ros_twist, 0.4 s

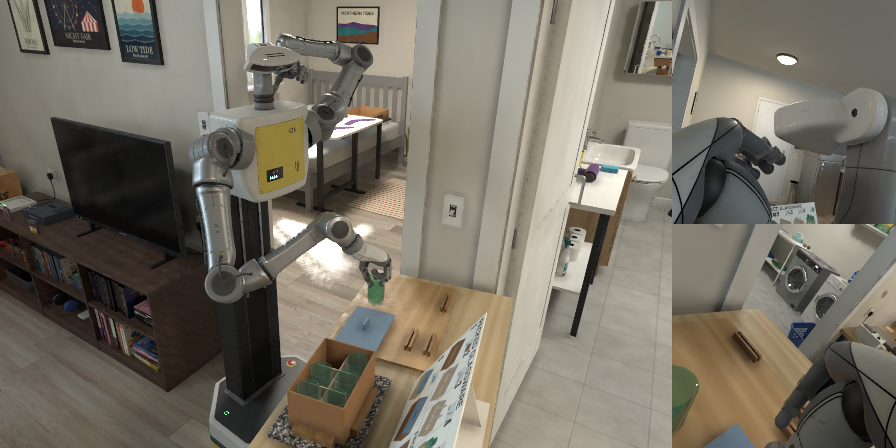R 531 -37 160, 1 9 -100, 77 63 7, 5, tips 16 35 134, 17 66 136, 7 47 81, -11 43 71. L 53 92 679, 36 -80 -48, -88 -11 -47, 104, tips 9 10 133, 25 -112 135, 6 -113 135, -11 -113 131. Camera 1196 -1059 904, -57 71 -41, 78 63 0

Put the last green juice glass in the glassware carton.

right_twist: {linear: {x: -0.082, y: 0.215, z: -0.026}, angular: {x: 0.09, y: 0.29, z: 0.16}}
right_gripper: {position: 0.005}
right_thumb: {thumb_x: 0.000, thumb_y: 0.000, thumb_z: 0.000}
right_index: {index_x: 0.000, index_y: 0.000, index_z: 0.000}
right_middle: {middle_x: 0.000, middle_y: 0.000, middle_z: 0.000}
right_ring: {ring_x: 0.000, ring_y: 0.000, ring_z: 0.000}
left_twist: {linear: {x: 0.000, y: 0.002, z: 0.000}, angular: {x: 0.00, y: 0.00, z: 0.00}}
left_gripper: {position: 0.104}
left_thumb: {thumb_x: 0.000, thumb_y: 0.000, thumb_z: 0.000}
left_index: {index_x: 0.000, index_y: 0.000, index_z: 0.000}
left_middle: {middle_x: 0.000, middle_y: 0.000, middle_z: 0.000}
left_ring: {ring_x: 0.000, ring_y: 0.000, ring_z: 0.000}
